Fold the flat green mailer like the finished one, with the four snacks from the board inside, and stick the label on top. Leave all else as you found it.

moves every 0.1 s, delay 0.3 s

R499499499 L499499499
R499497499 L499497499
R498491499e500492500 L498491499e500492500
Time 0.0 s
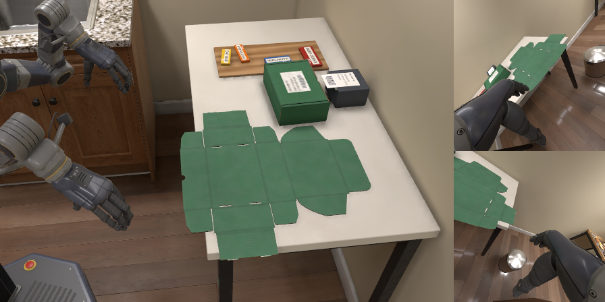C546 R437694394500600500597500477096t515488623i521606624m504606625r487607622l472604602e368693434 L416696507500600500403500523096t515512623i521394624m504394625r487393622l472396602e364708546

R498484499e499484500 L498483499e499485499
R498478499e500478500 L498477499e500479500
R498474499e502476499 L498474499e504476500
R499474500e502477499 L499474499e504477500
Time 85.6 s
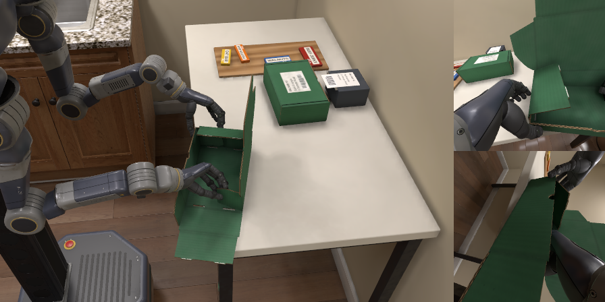C546 R497738442574563478531496595000t510540624i522552626m504552624r487553622l473550609e380724416 L488730499520586454404507472072t515497624i521410625m504411625r488410622l473411609e383723523

L503500500
L502500500
L501500500500500499500t500497500
hold
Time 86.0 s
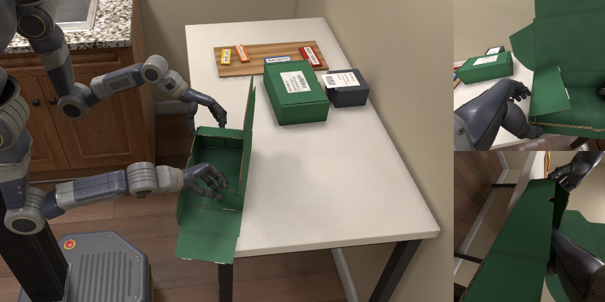C546 R497738442574563478531496595000t510540624i522552626m504552624r487553622l473550609e380724416 L489730499520586454404508472071t515497624i521411625m504411625r488410622l473411609e383723524

Ri497479489l499500500
hold
Lt500497501
Ri498478488l501500500 L497498499502499495500
L495496498503499489500
L495495497503501487500t499497500
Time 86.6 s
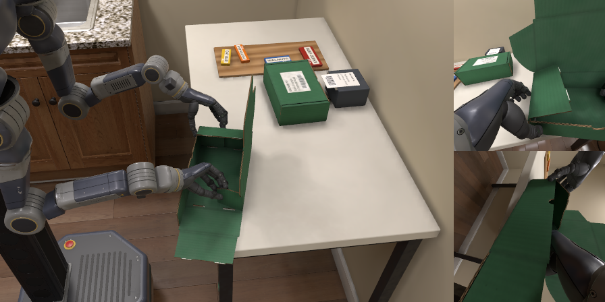C546 R497738442574563478531496595000t510540624i521552626m504552624r487553622l472550609e380724416 L489729499521586454404508472070t515496624i521411625m504411625r488410622l473410609e384723524

Rm501494497l501498499 L497495497503505489500
L499497496502511492500t500499500
R498506502 L501499496501515495500
Rl499500500 L501499496500513494500t501500500
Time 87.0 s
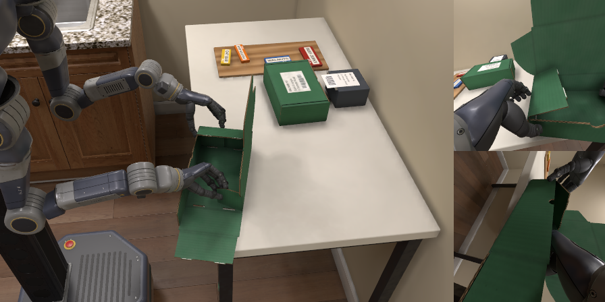C546 R497738442574563478531496595000t509540624i521552625m504552624r487553622l472550609e380724416 L488728498532584457406522473069t515494625i521411625m504411625r488410622l473410609e377724523

L499498496500511493500
L499499495500513496500
Rt507529486i498477488r501495498l501500500 L500499493501515500500i500501500
L500499491506511501500t500500499
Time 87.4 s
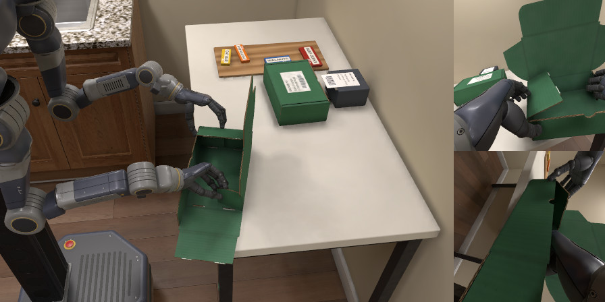C546 R497738442574563478531496595000t509540624i521552625m504552624r487553622l472549609e380724416 L489727497533582453406532491069t514495625i521410625m504411625r488410622l473410609e376724522

L499500490512504502500
L498500489514501502500m503498501
L499499490515500502500
L499500490515500502500t500500501m504497501
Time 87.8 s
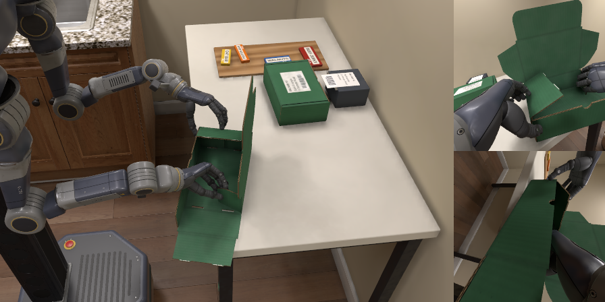C546 R497738442574563478531496595000t510540624i521553626m504552624r487551621l472549609e380724416 L489727496527583451407535507069t515495624i521410625m502412625r488410622l473410609e379724523

L499501490515499502500
L499502490515499502500
L499503491515500502500m505496500
L500504491515500503500
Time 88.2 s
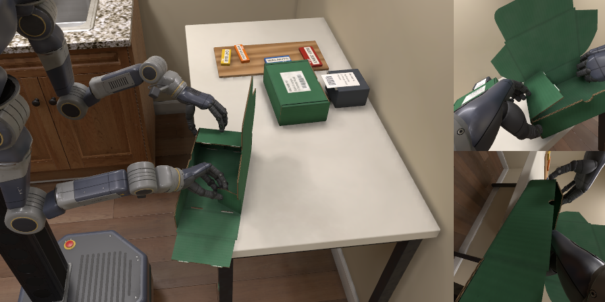C546 R497738442574563478532496595000t510540624i521553626m504552624r487550621l472549609e380724416 L489727495526592471405530512069t515495624i521411625m502412625r488410622l473410609e383723524

L500505490516500503500m506496500
L500506490516500503500
L499507491515500503500
L500507491514500504500m507497500
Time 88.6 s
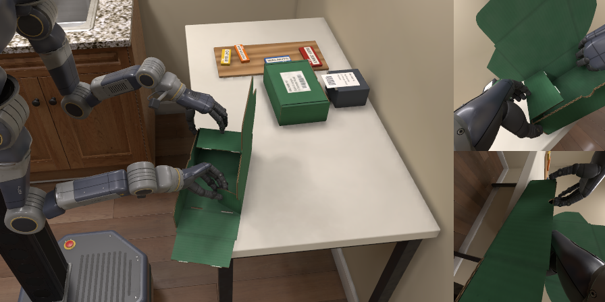C546 R497738442574563478532496595000t510540624i521553626m504552623r487550621l472549609e380724416 L489727495525597494404526515070t515496625i521410625m502411626r488410622l473410609e388723524

L500508492513500505500t500500499i500502501
L499510493512500505500t500497500i501503501m501501500r500506500l500504500
L499511494511500504500t500492500i501505500m500503500
L499511495507501504500t500489500i501507500m500504500
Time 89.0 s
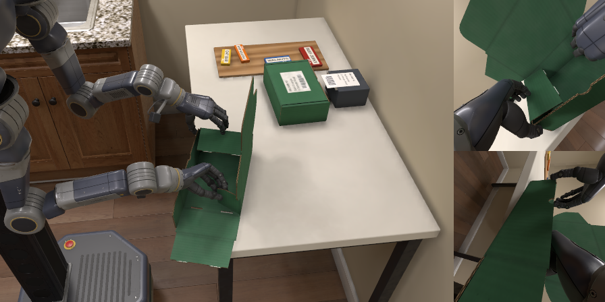C546 R497738442574563478532496595000t510540624i521553626m504552623r487550621l472549609e380723416 L489726493524596516404521517072t515496625i520410625m504409625r488410622l473410609e393722523

Lt501492500i501506500r500501500
Li501507500m502505500r500503500l499500498
Lt501497500r500504500
L498509499502500504500t501498500i501505500m502504501r500503500l499499499
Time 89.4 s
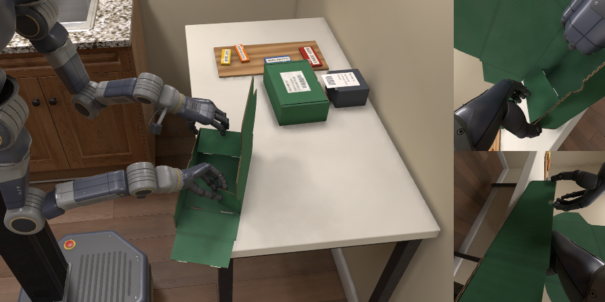C546 R497738442574563478532496595000t510540624i521553626m504552623r487550621l472549609e380724416 L489726492523592530403518519067t514492624i520411625m502409625r488416622l474417611e397721522

L499508499507498504500t501500500i501503501m502503501r500499500l499497500
Rm500495498r500499500 L500507498513496503500t501503500i501500501m502502501r500494500l500495500
L500508498516495502500t501504500i501497500m502500500r500491500l500496500
L500509498516496502500t501504500i501496500m502500500l500494499
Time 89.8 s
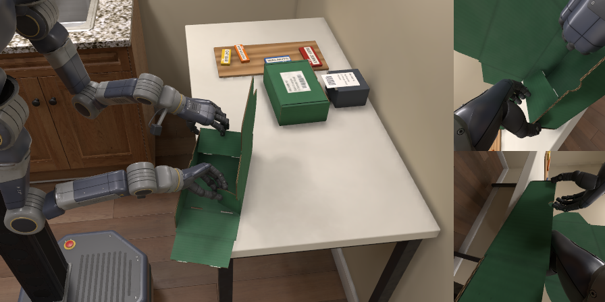C546 R497738442574563478532496595000t510540624i521553626m504552623r487550621l472549609e380724416 L489726492523592531404518519065t514491624i520413625m501410624r488419622l473417609e397720522

L500509499516498503500t501503500
L500508500515498503500i501495500
L500508501510499503500m503501501
hold
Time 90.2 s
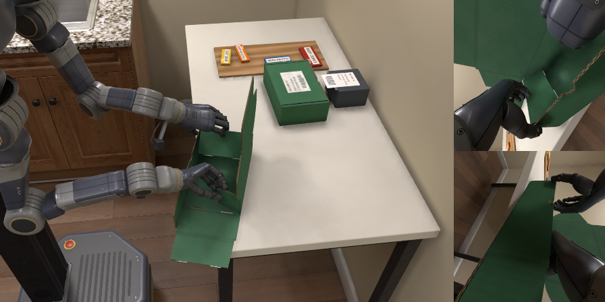C546 R497738442574563478532496595000t510540624i521553626m504552624r487551622l472549609e380724416 L490727491521583551403514517069t515496624i520413625m501410625r488411622l473410609e402719519

L500506502t500499500i501496500m504501501
Li501496500
Lt500498500m505501500
L500506502500499502500
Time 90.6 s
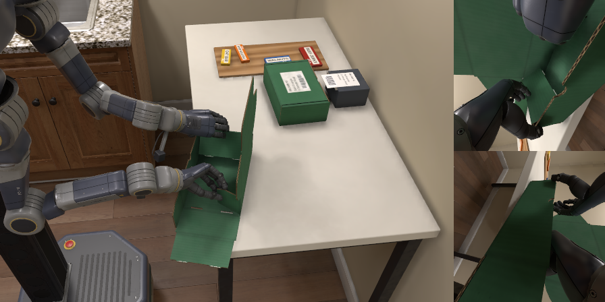C546 R497738442574563478532496595000t510540624i521553626m504552624r487551622l472549609e380724416 L489727491520575563402511518073t515498624i521411625m501410625r488410622l473409609e404718518

L499505502499500499500m505501500
L498505501499501496500m506502500
L498505498498502497500t500498500
L498507494498504500500
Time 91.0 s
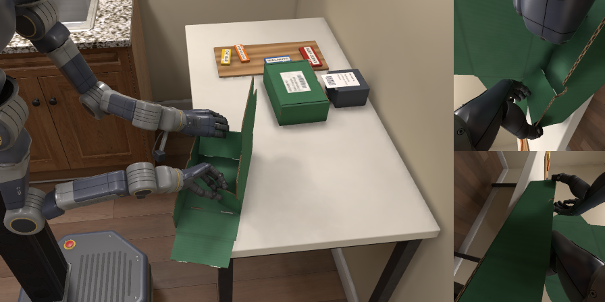C546 R497738442574563478532496595000t510540624i521553626m504552624r487551622l472549609e380724416 L489727491520575563402511518073t515498624i522410625m502410625r488410622l473409609e405718518

L497509491498506503500i499500500
L496512488497508506500t500498501i499501501
L496515486493511509500t500498501i500502501
L496518485490514512500i501503501
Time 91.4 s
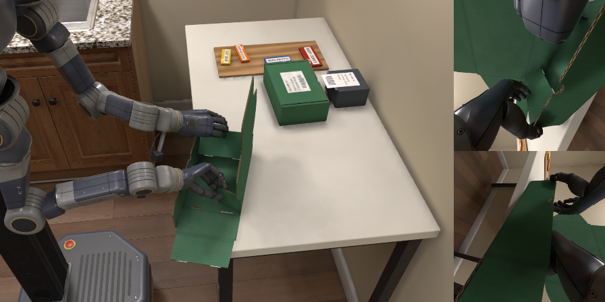C546 R497738442574563478532496595000t510540624i521553626m504552624r487550622l472549609e380724416 L489727491526575561404517520073t515497624i521408625m503410625r488410622l473409609e401719519

Rr501496498 L495521486489515513500i501500500m509501501r501502500l500501500
L494524486488515515500t501491500i500504500m508503501r502503500l500502500
L494526487487516516500t501482499i500508500m509505501
L493528486487517517500t501476498i500512501m510507502
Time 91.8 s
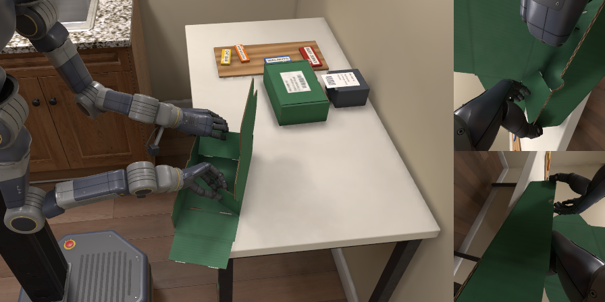C546 R497738442574563477532496595000t510539624i521554626m504552624r487550621l472549609e380723417 L489728490528581552405514529073t515497625i521407626m496410624r486410622l473409609e399720521

L491530486487517518500t500486499i500507501m511505503
L491532486487517519500t499490499i500507500m512510503r505505500l499502499
R504502498500500500500 L504502498501500500500t498493499i500504499m512510503
Lt500492499i500503499m506511501r506509501l500504499
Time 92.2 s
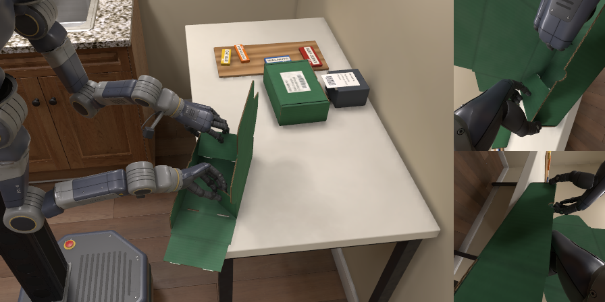C546 R497738441574563477532497595000t511539624i521554626m504551624r488548620l472549609e380723417 L489728490529590532410514541062t516487625i521412626m492409622r483413622l473415610e395721523

R502502499t505529487i498477488 Lt500492499i500505499m501509500r501510500l500505499
Lt500492499i500507500m500507500r500508500l500506500
Lt500492499m500506500r500506500l500505500
Lt500495499m500504500r500505500l500504500
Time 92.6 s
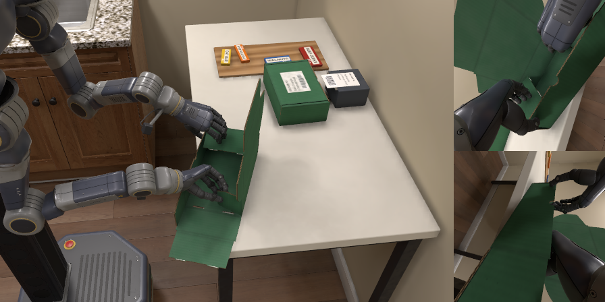C546 R498738440575562476533496594000t510540624i521552626m504552624r487551621l472549609e380724416 L490728488531591528412517543047t516480624i521418625m504418625r488418622l472418609e393722523

Lt500498500m500503500r500504500l500504500
Lt500499500r500503500l500503500
R499503501 L498501500500500501500t500503501i501500500m500498501r500498501l500498501
R499505501 L497501501499501502500t500513501i500492500m500489501r500487501l500488500
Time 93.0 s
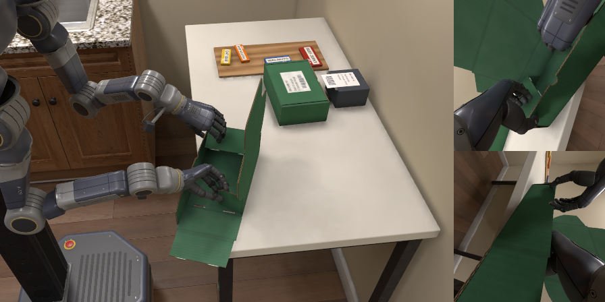C546 R498738441575562476533497594000t510540624i521552626m504552624r487550621l472549609e380724416 L490728489529592527411515544037t515476624i521422626m504425625r488426621l472424609e394721523

R499506501 L496502502499502502500t500521501i500485500m500487501r500485501l500480498
R498507500 L496503502499503502500t500519500i500486500m500487501r500482499l501485498
R499507500 L497503502499503502500m500485499r500488499
L498502502499503502500m500486499l500497499
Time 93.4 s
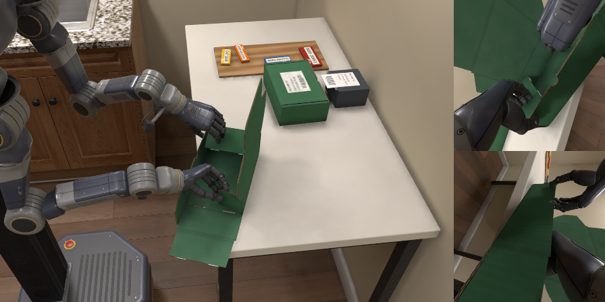C546 R498738441575562476533496594000t510540624i521552626m504552624r487550621l472549609e380723416 L489728489528592527411514544043t515481625i521421626m504424625r488424622l472422610e394721523

L499502503498504502500m500489499
L500501504498507501500m500494500
L501500506497511501500m500502501
L501500508496515501500m500505501
